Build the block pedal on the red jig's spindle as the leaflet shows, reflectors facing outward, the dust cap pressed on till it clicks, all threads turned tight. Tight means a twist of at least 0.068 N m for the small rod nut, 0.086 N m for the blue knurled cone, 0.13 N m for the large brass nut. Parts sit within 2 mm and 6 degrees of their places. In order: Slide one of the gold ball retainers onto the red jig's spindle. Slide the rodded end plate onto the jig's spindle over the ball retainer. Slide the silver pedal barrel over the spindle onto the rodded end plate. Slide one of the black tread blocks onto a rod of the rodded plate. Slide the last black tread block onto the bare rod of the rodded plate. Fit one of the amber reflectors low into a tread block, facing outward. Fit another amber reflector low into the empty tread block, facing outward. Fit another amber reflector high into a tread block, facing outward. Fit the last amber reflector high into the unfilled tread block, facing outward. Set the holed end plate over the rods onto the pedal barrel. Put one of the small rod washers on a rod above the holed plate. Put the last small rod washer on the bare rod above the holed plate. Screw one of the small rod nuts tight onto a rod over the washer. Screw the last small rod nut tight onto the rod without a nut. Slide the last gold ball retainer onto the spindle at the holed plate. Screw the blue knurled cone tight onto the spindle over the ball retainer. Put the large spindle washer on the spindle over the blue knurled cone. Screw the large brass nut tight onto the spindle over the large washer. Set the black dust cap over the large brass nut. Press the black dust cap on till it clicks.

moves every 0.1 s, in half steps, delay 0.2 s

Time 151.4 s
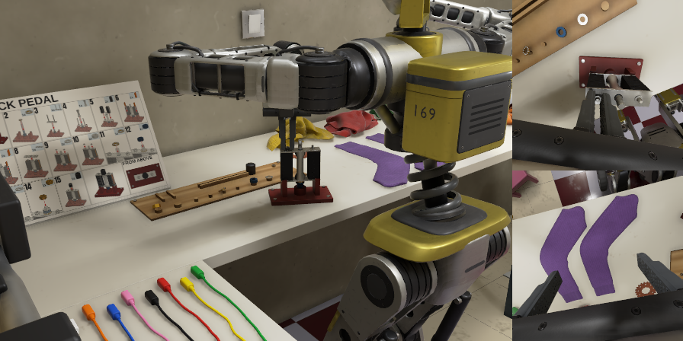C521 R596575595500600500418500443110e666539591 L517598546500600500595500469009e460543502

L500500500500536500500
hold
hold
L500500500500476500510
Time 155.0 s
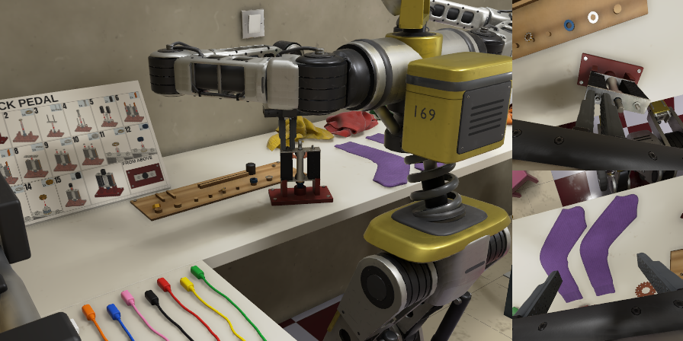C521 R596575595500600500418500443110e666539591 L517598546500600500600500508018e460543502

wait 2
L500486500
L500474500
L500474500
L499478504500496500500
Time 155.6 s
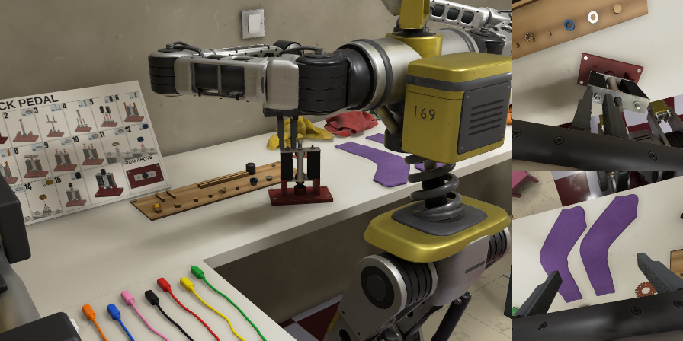C521 R596575595500600500418500443110e666539591 L517596546500600500600500508016e460541502

L495478523500482500500
L495482544500466500504
L491506569500446500500
L488530587500432500500
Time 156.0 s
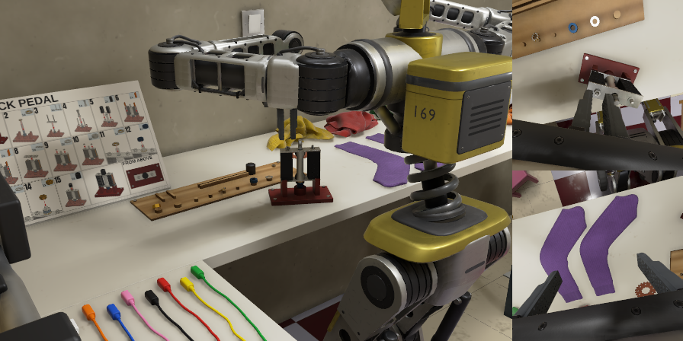C521 R596575595500600500418500443110e666539591 L516590549500600500598500518016e461539504

L485548596500424500500e531518551
L486556598500422500500e536520553
L486560598501422502500
L486562598501422502500
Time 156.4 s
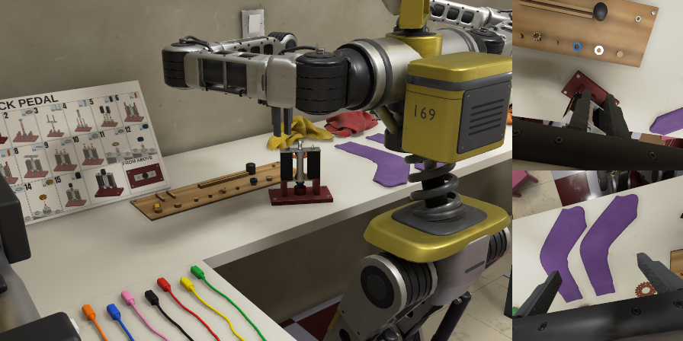C521 R596575595500600500418500443110e666539591 L514597569500600499576500564020e468543515

L485560596503424501500
L487560589503428501500
L489554572503442501500
L492548549502460499500
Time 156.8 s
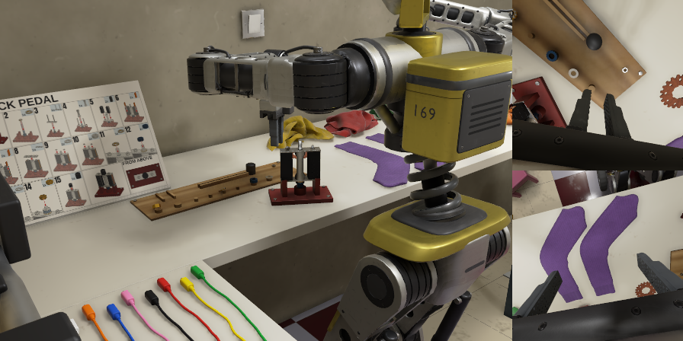C521 R596575595500600500418500443110e666539591 L511610590500600499528501596020e480550527

L497540527502480499500
L500532511501494502500
L499518503
L500506500
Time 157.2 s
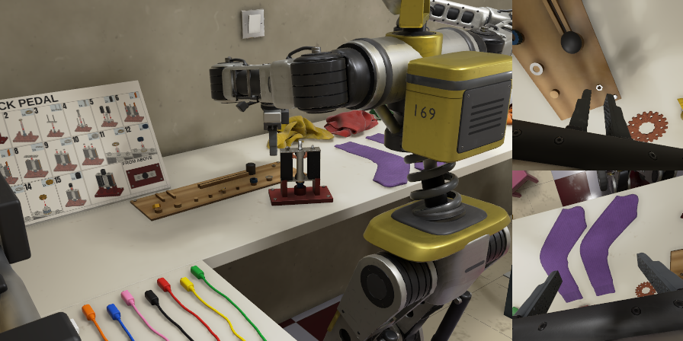C521 R596575595500600500418500443110e666539591 L509619599501600500503500600020e486555531

L500500500502500499500
L500500500
hold
L500500500500498500500
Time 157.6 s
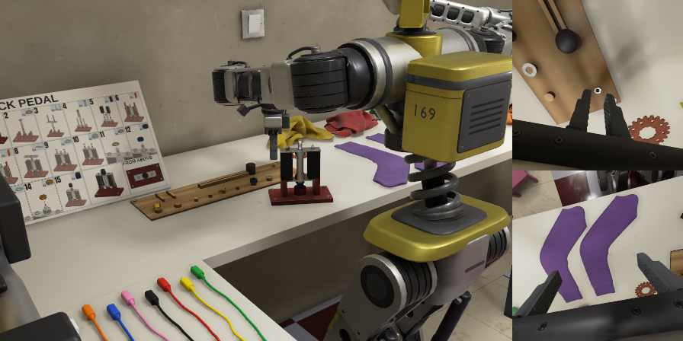C521 R596575595500600500418500443110e666539591 L509622599500600500503500600020e486556531

L500502500500486500500
L500504500500470500500e501496502
L500506500500448500500
L500506500500428500500
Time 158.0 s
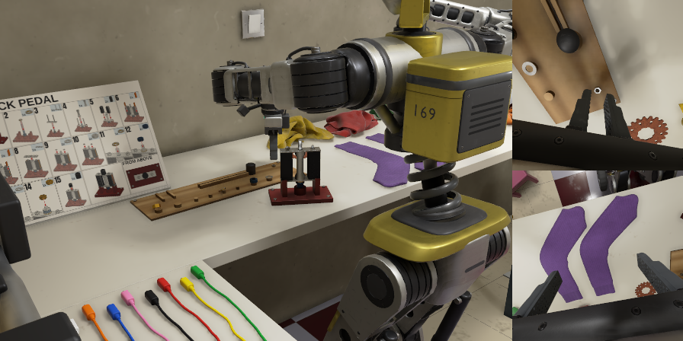C521 R596575595500600500418500443110e666539591 L509622599500600500495500600020e486556531

L500508500500416500500
L500508500500416500500
L500510500500426500500e503502501
L500512500500442500500
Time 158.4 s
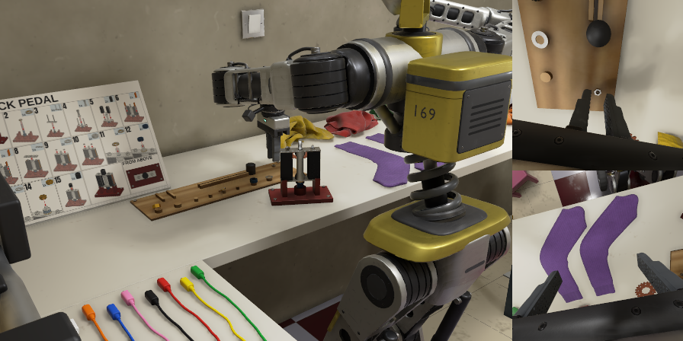C521 R596575595500600500418500443110e666539591 L509624599500600500443500582020e487557531

L500516500500468500500
L499522498
L500514500500498500500
L500506500500500500480
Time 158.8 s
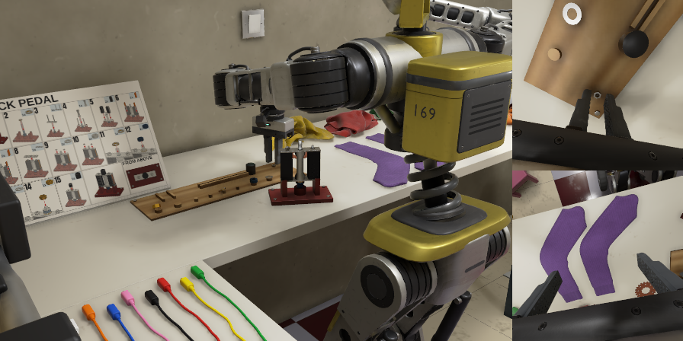C521 R596575595500600500418500442110e666539591 L509627599500600500418500558020e488559531

hold
hold
hold
hold
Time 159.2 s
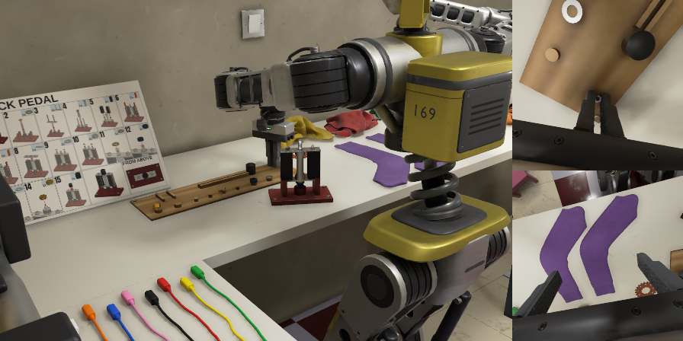C521 R596575595500600500418500443110e666539591 L509628599500600500418500558009e488559531

hold
L503492490500488500500
L508482480500472500500
L516470467500454500500
L520462455500440500500e462480477
L525454444499428498500e462478475
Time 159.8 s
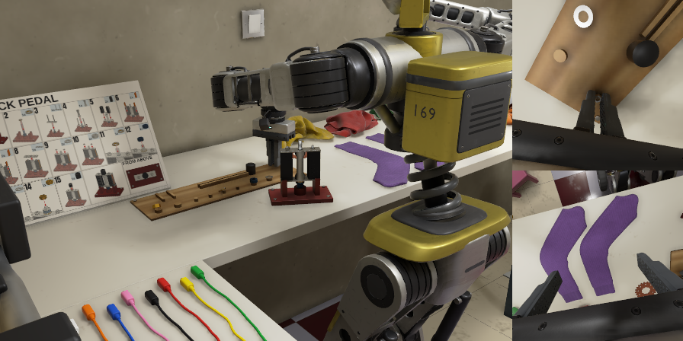C521 R596575595500600500418500443110e666539591 L510626596500600500411500545009e483558529

L527450437497420499500e462478471
L527448437498416501500
L527448437497416499500
L527446439499416498500
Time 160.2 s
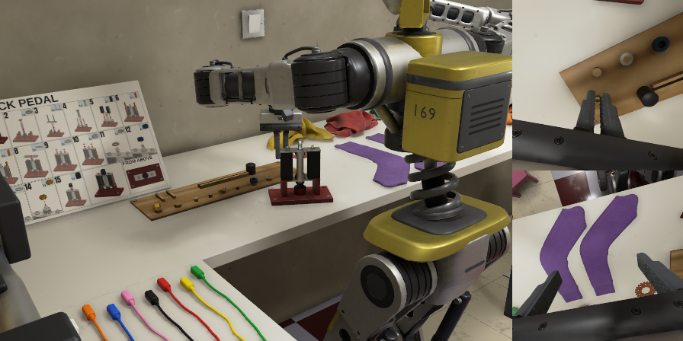C521 R596575595500600500418500443110e666539591 L516615583500600501400500490009e475553523

L528448437500416500500
L528448437498416501500e484478485
L527448439497414499500e487474488
L527450439497414499500e487474488
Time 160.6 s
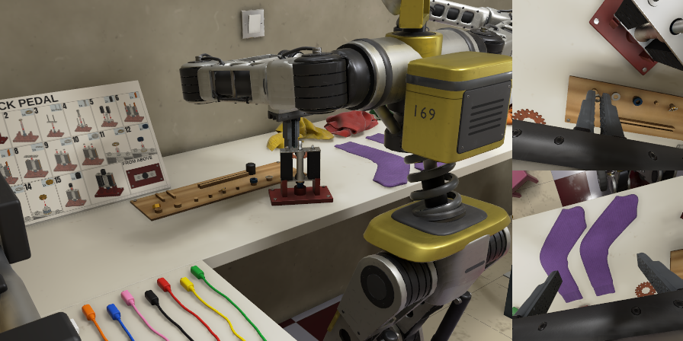C521 R596575595500600500418500443110e666539591 L522604570500600501426500433009e470549518

L527450437500416500500
L527454439500420500500
L525462444497426499500
L519476457497440499500
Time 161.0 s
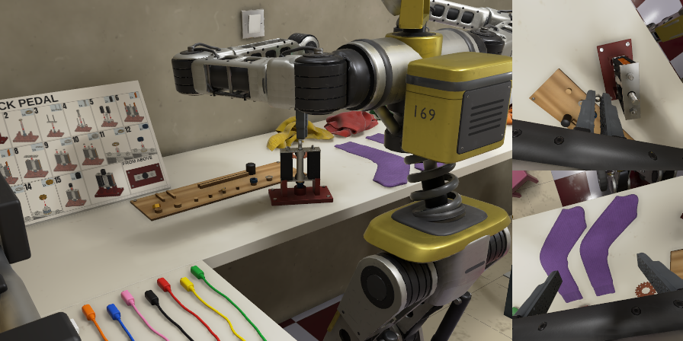C521 R596575595500600500418500443110e666539591 L528592556500600501480501402009e468544516

L513490470498458501500
L507508485500478500500
L504520494500492500500
L500516500
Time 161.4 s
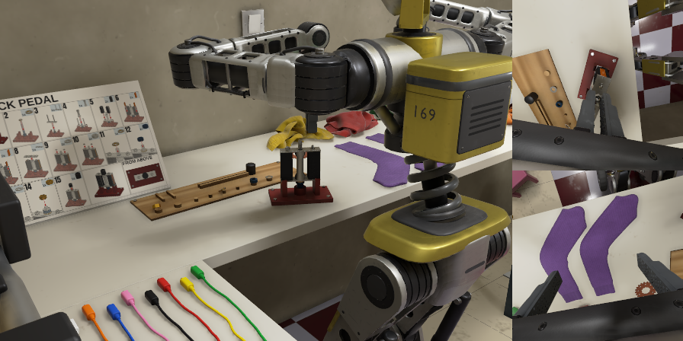C521 R596575595500600500418500443110e666539591 L532588547500600500519500402009e468542515

hold
hold
L500500500
L500502500
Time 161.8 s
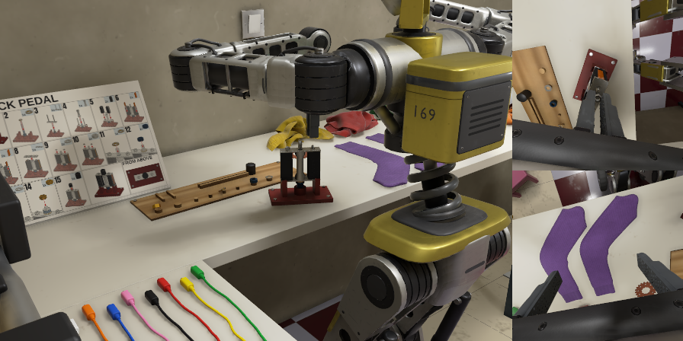C521 R596575595500600500418500443110e666539591 L532591547500600500521500402009e468543515

L500516500
L500528500
L500528500
L500524500
L500514500
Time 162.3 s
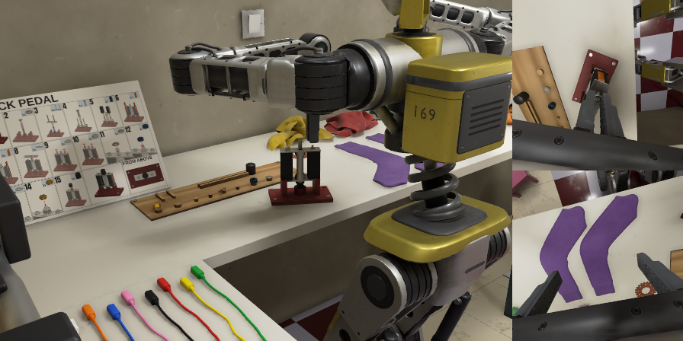C521 R596575595500600500418500443110e666539591 L532595547500600500521500402009e468546515

hold
hold
L500502500500524500500
L500502500500554500500
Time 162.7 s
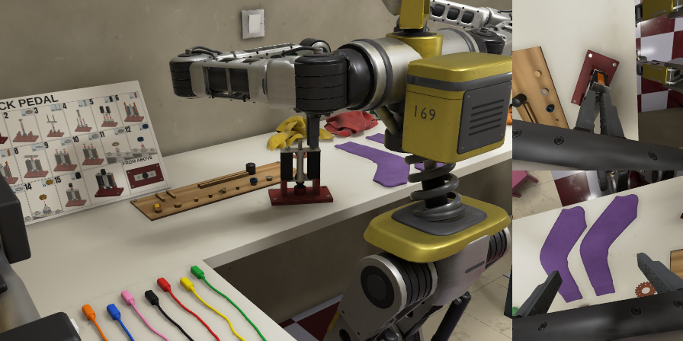C521 R596575595500600500418500443110e666539591 L532597547500600500521500402009e468547515

L500502500500584500500
L500502500500606500500
L500502500499616498500e497496497
L500502500499620498500
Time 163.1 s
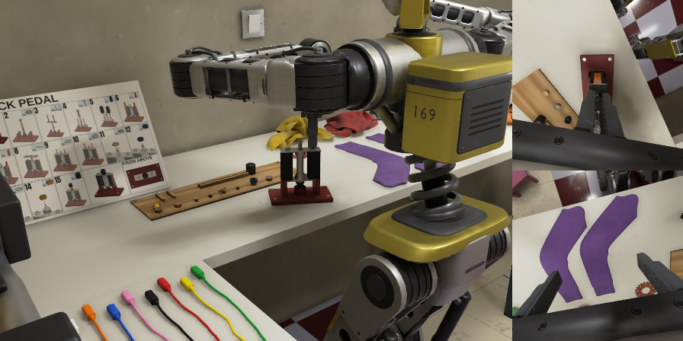C521 R596575595500600500418500443110e666539591 L532597547500600500464500407009e468547515

L500502500500620500500
L501502502500618500500
L501502502500618500500
L500502500500618500500
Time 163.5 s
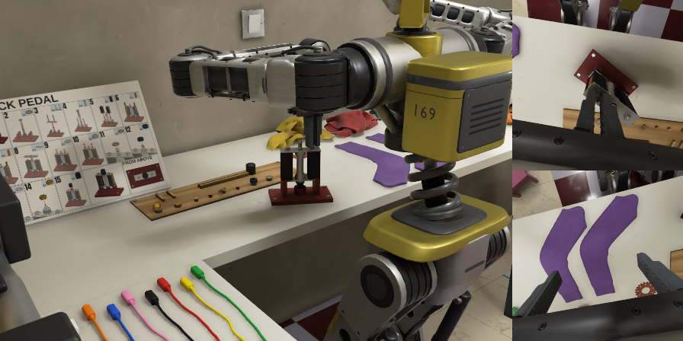C521 R596575595500600500418500442110e666539591 L532597547500600500404500471009e468547515

L500502500502618499500
L500502500500618500500e497496499
L501502502500618500500
L501502502500618500500
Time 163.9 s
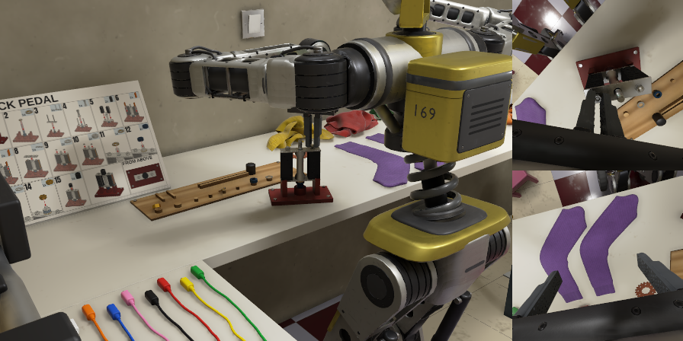C521 R596575595500600500418500443110e666539591 L532597547500600500418500557009e467546515

L500502500500616500500
L500502500500616500500
L500502500500618500500
L500502500499618498500e500492500
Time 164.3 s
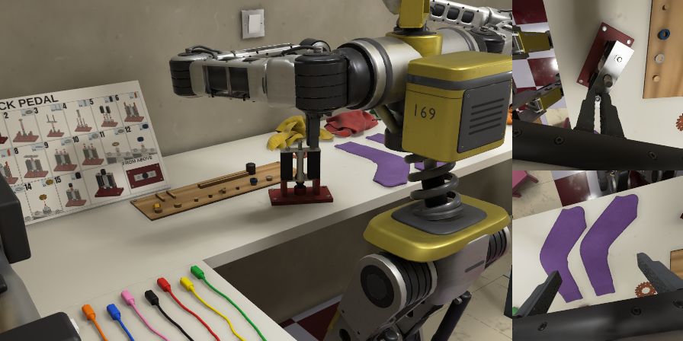C521 R596575595500600500418500443110e666539591 L532597547500600500492500600009e468546515

L500502500499618498500
L500500500500618500500
L500500500502618499500
L500500500500618500500
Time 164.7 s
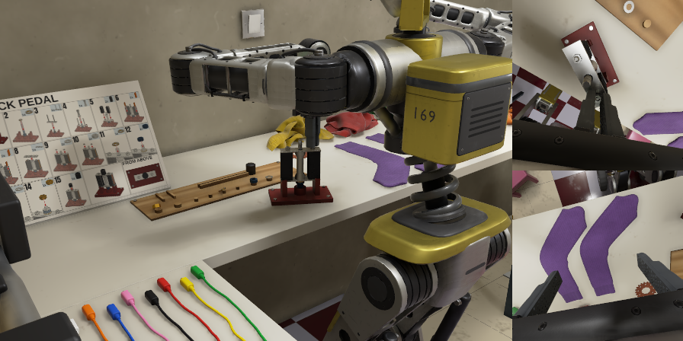C521 R596575595500600500418500443110e666540591 L532597547500600500573500568009e467546515

L500500500500618500500
L500500500500618500500e500494500
L500500500500618500500
L500500500499614498500
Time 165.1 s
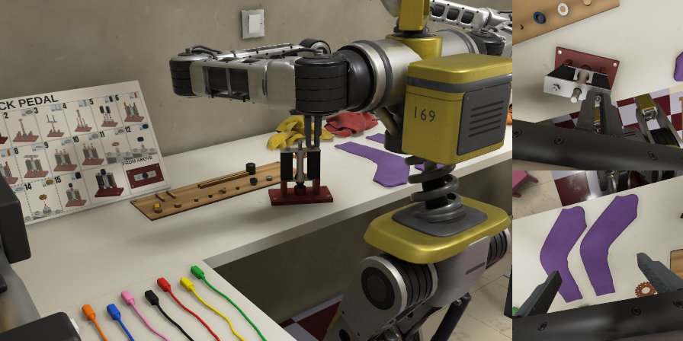C521 R596575595500600500418500443110e666539591 L532597547500600500599500485009e468546515

L500500500499594498500
L500500500500562500510
L500500500500512500507
L500500500500462500500
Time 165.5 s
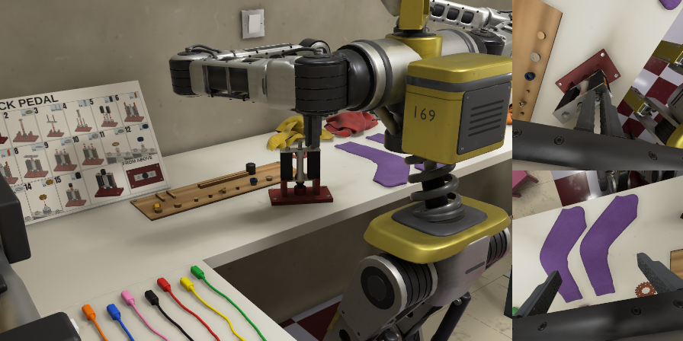C521 R596575595500600500418500443110e666539591 L532597547500600500567500426019e468546515

L500500500500420500500
L500500500500396500500e497496497
L500500500500388500500
L500502500500386500500
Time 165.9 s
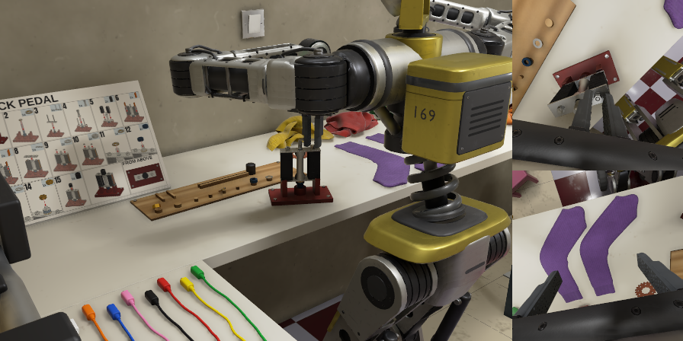C521 R596575595500600500418500443110e666539591 L532597547500600500595500468016e467546515

L500502500500386500500
L500498500501386502500e501498502
L500500500501386502500
L500500500500386500500
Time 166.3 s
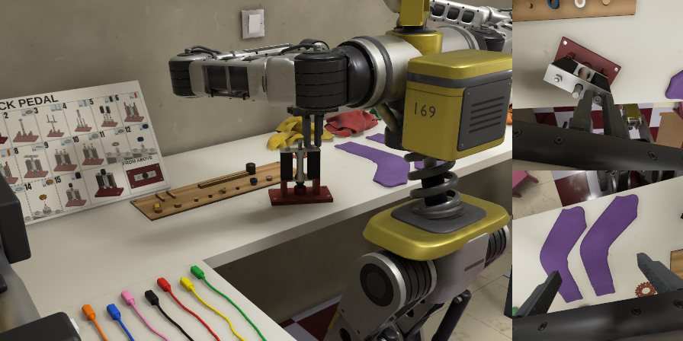C521 R596575595500600500418500443110e666538591 L532597547500600500591500542016e467546515

L500500500500384500500e497496499
L500500500500384500500
L500500500500386500500
L500500500500386500500
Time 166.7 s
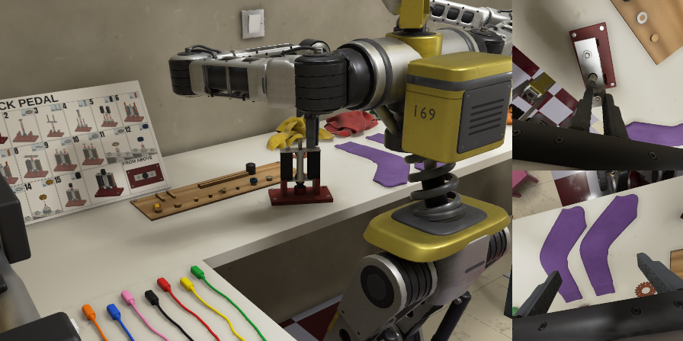C521 R596575595500600500418500443110e666539591 L532597547500600500515500599016e467546515

L500500500500386500500
L500500500500386500500
L500500500500386500500e500498500
L500500500500386500500
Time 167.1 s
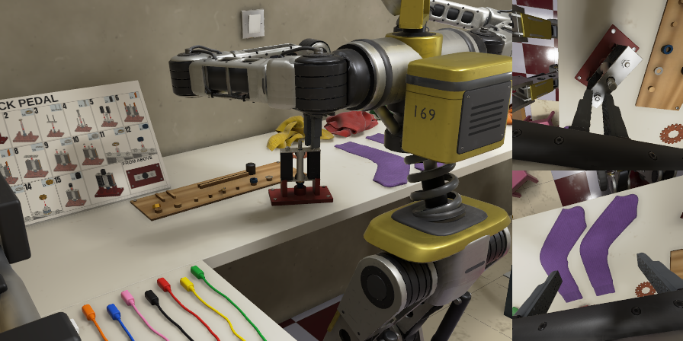C521 R596575595500600500418500443110e666539591 L532597547500600500434499575016e467547515

L500500500500386500500
L500500500499386498500
L501500502499384498500e503496501
L500500500498384501500
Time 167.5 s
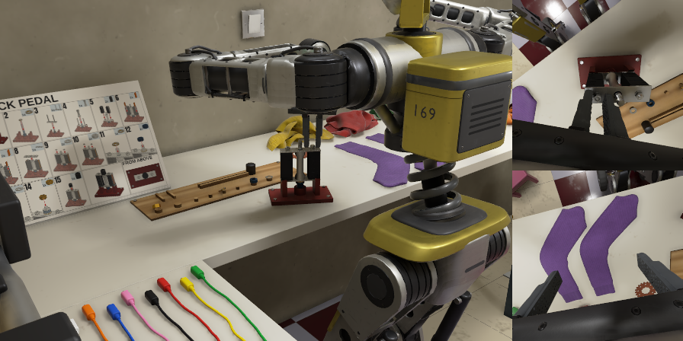C521 R596575595500600500418500442110e666539591 L532597547500600500400500498016e467547515

L502500499500386500500
L500500500500390500500
L500500500500410500500
L500500500500438500484
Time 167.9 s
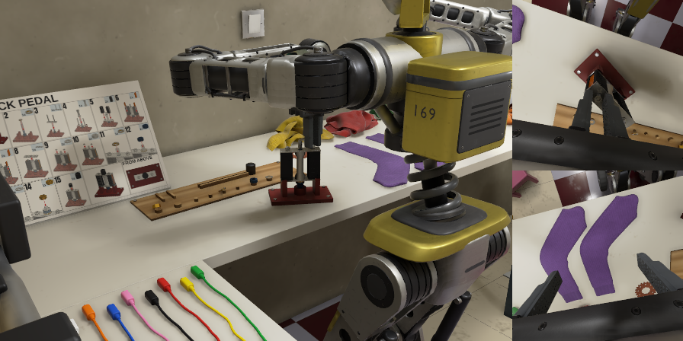C521 R596575595500600500418500443110e666539591 L532597547500600500436500423016e467547515

L500500500500490500500
L500500500500540500500
L500500500500578500500
L500500500500602500500e497492499
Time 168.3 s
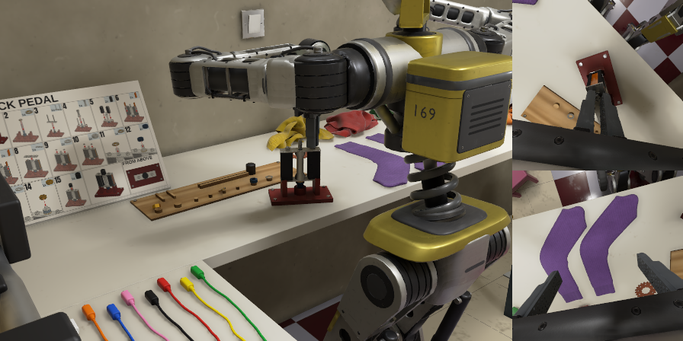C521 R596575595500600500418500443110e666539591 L532597547500600500446500416009e467547515

L500500500500612500500
L500500500500614500500
L500500500500616500500
L500500500500616500500
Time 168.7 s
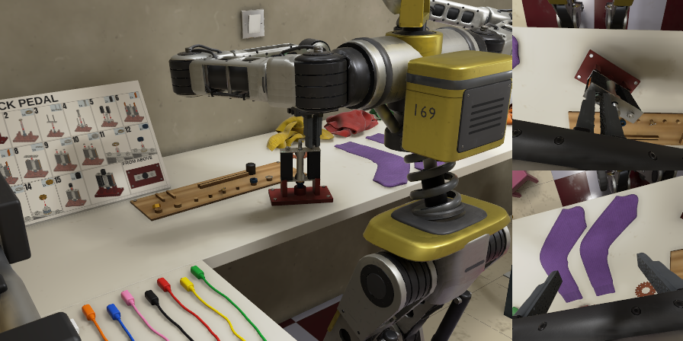C521 R596575595500600500418500443110e666539591 L532597547500600500402500482009e467546515

L500500500500614500500
L500500500500614500500
L500500500500614500500
L500500500500614500500
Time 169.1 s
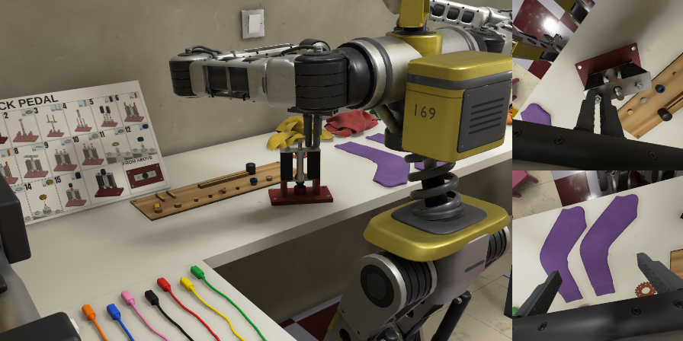C521 R596575595500600500418500443110e666539591 L532597547500600500417500555009e467546515

L500500500500616500500e497494499
L500500500500616500500
L500500500500614500500
L500500500500614500500
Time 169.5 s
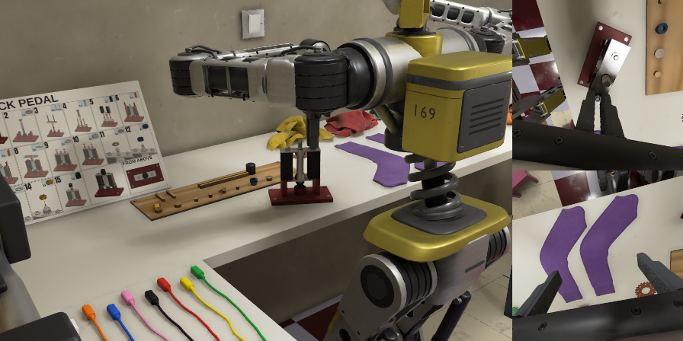C521 R596575595500600500418500443110e666539591 L532597547500600500500500600009e467546515

L500500500500614500500
L500500500500614500500
L500500500500614500500e500496500
L500500500500614500500
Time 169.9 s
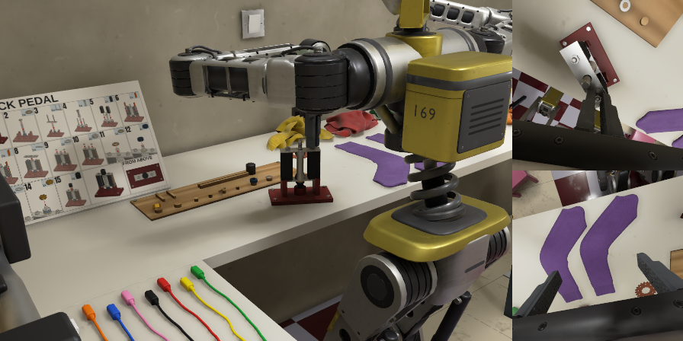C521 R596575595500600500418500443110e666539591 L532597547500600500569500573009e467546515

L500500500500616500500
L500500500500616500500
L500500500499614498500
L500500500499610498500
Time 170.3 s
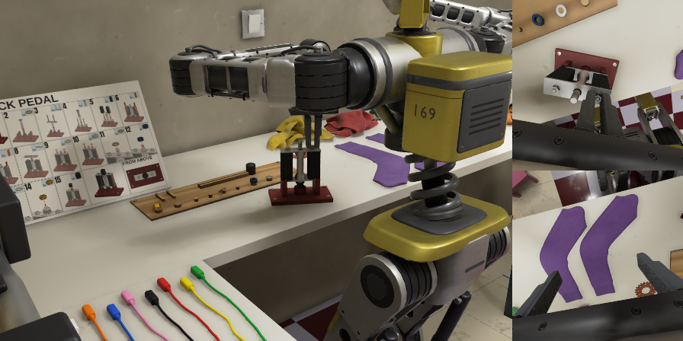C521 R596575595500600500418500442110e666539591 L532597547500600500599500483009e467546515

L500500500500590500500e497494499
L500500500500566500500
L500500500500536500500
hold
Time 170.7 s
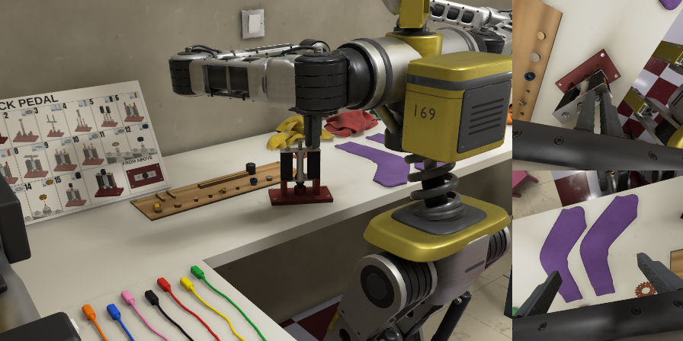C521 R596575595500600500418500443110e666539591 L532597547500600500566500425009e467546515

hold
L500500500500476500510
L500500500500446500507
L500500500500418500500
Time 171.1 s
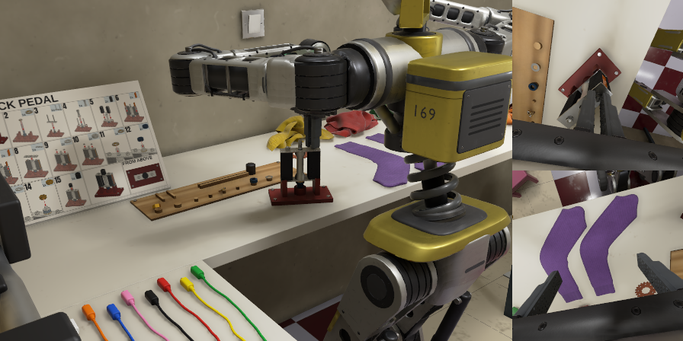C521 R596575595500600500418500443110e666539591 L532597547500600500567500426019e467546515

L500500500500398500500
L500500500500388500500
L500500500500386500500e500496500
L500500500498386501500
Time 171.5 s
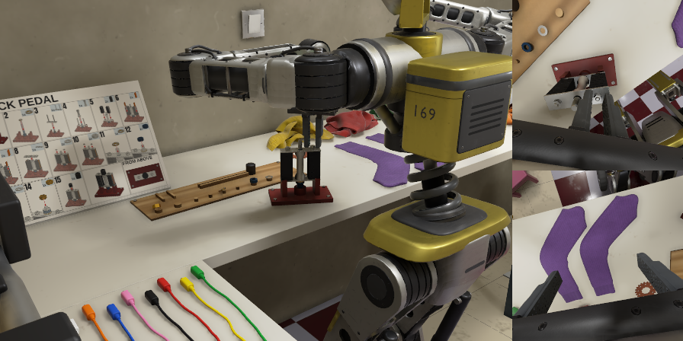C521 R596575595500600500418500443110e666539591 L532597547500600500598500478016e467546515

L500500500498384501500
L500500500500384500500
L500500500500386500500
L500500500500386500500
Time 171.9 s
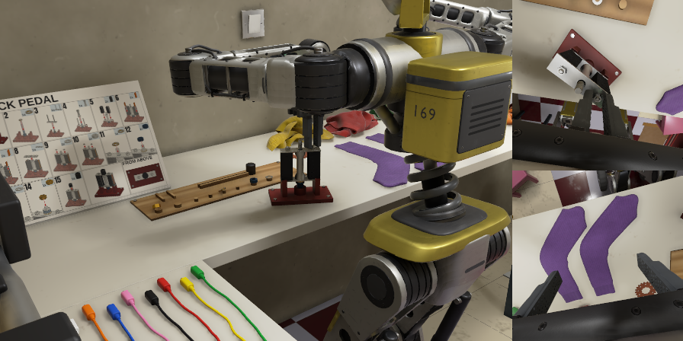C521 R596575595500600500418500443110e666539591 L532597547500600500572500570016e467546515

L500500500500386500500e503496501
L500500500498386501500
L500500500498386501500
L500500500500386500500
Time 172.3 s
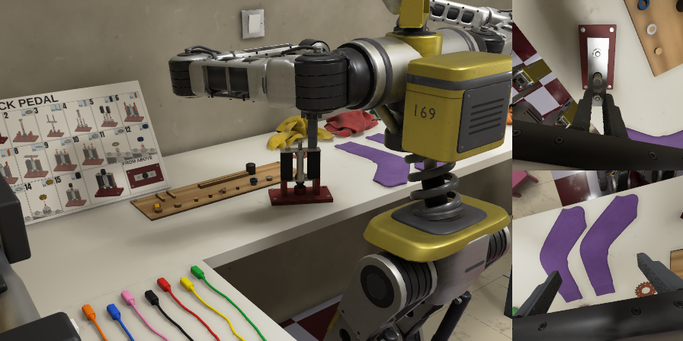C521 R596575595500600500418500443110e666539591 L532597547500600500493500600016e467546515

L500500500501386502500
L500500500500384500500e500498500
L501500502500384500500
L500500500500386500500
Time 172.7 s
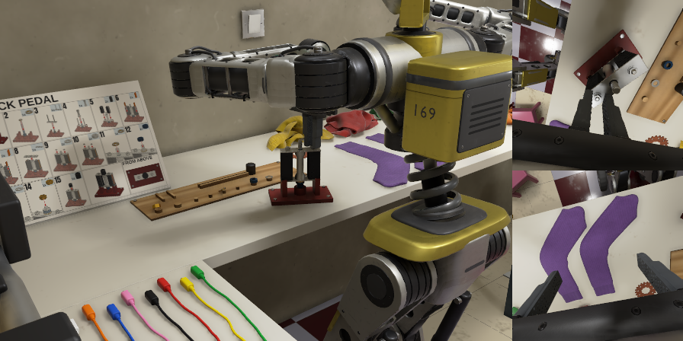C521 R596575595500600500418500443110e666539591 L532597547500600500419500559016e467547515

L500500500500386500500
L500500500500386500500e500498500
L500500500500386500500
L500500500500386500500
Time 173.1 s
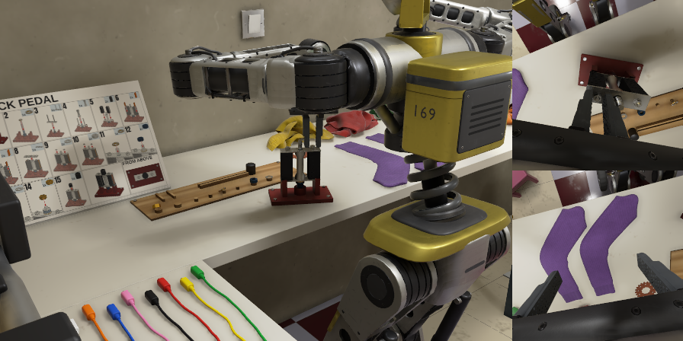C521 R596575595500600500418500443110e666539591 L532597547500600500403500476016e467547515

L502502499500390500500
L500500500500410500500e497496499
L500500500500438500484
L500500500500488500500
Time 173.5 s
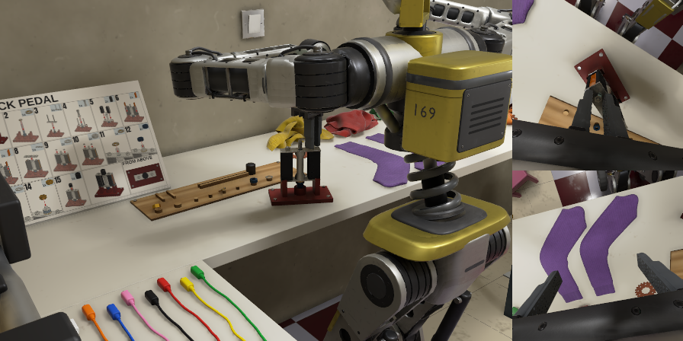C521 R596575595500600500418500443110e666539591 L532597547500600500449500414016e468547515

L500500500500538500500
L500500500499580498500
L500500500499604498500
L500500500500612500500
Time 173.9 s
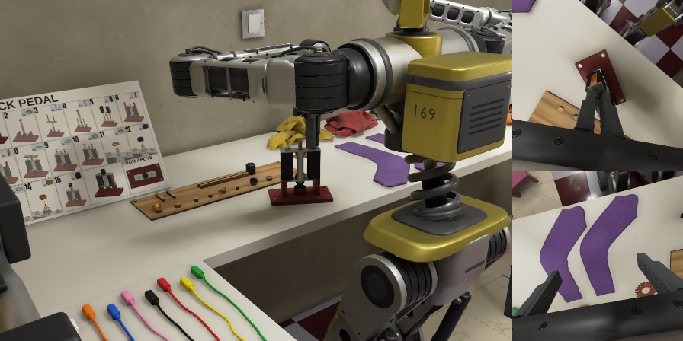C521 R596575595500600500418500443110e666539591 L532597547500600500432500427009e467547515

L500500500500614500500
L500500500500614500500e497494499
L500500500500614500500
L500500500500616500500
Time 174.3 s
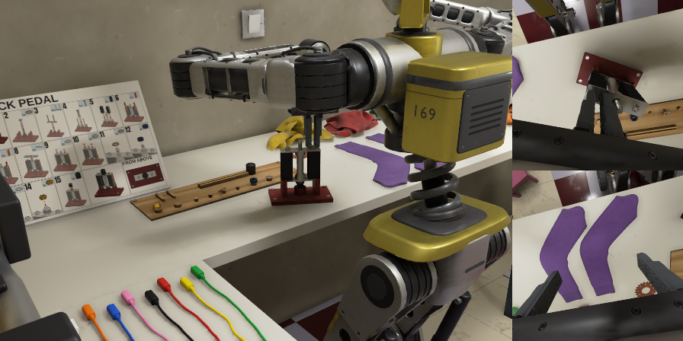C521 R596575595500600500418500443110e666539591 L532597547500600500400500504009e467547515

L500500500500616500500
L500500500500614500500
L500500500500614500500
L500500500500614500500
